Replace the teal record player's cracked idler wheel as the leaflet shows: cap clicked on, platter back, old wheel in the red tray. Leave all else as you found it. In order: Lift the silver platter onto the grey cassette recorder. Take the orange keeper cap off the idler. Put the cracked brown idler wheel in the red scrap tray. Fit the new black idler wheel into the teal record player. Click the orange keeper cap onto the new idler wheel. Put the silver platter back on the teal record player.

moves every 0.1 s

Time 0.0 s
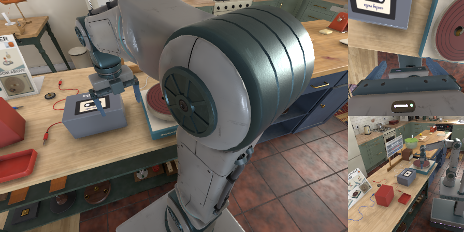C547 R453593349500600500584500554110e507521282

hold
R500498500
R500494500e500494500
R500488500e500487500
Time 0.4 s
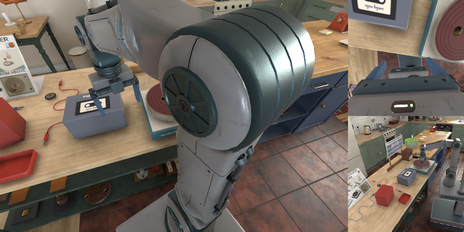C547 R453593349500600500584500554110e507522282

R500482500e500481500
R500477500e500479500
R500474500e500478499
R500475500e500478499
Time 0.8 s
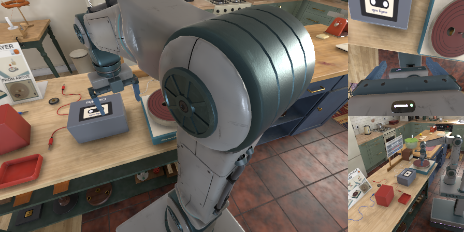C547 R453592349500600500584500554110e507522282

R500477500e500478500
R500477500e501478500
R500478500e501478500
R500478500e500478500
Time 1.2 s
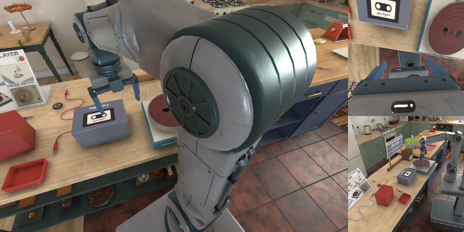C547 R453591349500600500584500554110e508522282

R500479500e500478500
R500479500e500478500
R500478500e500478500
R500478500e500478500
